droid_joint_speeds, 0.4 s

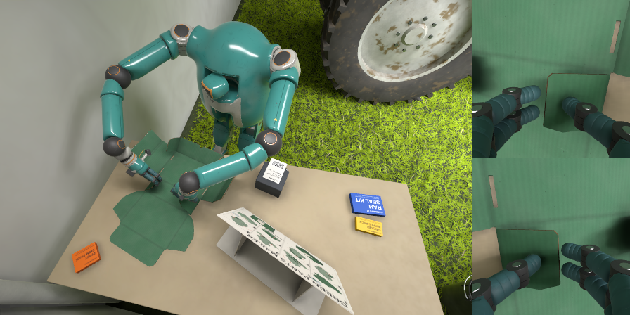R joints 83 44 -85 65 114 -62 -60, 551 -122 60, -6 38 -92, 2 93 38, 20, tips 0 -19 144, 12 19 146, -12 18 146. L joints 76 30 -64 59 92 -73 -50, 554 35 60, -6 -37 -93, -3 93 -37, 22, tips 0 20 145, 12 -19 146, -12 -20 146. Torso joints 483. Base. Camera 787 402 898, -50 -25 -83, -44 90 0

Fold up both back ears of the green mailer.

[-0.19, -0.03, 0.18, -0.11, 0.21, 0.08, -0.28, 0.61, 0.000, -0.034, 0.003, 0.000, 0.014, 0.000, 0.000, 0.011, 0.000, -0.16, -0.01, 0.14, -0.04, 0.15, 0.18, -0.21, 0.63, 0.000, 0.032, 0.000, 0.000, -0.016, 0.002, 0.000, -0.017, 0.002, 0.000, 0.000, 0.000, 0.000]
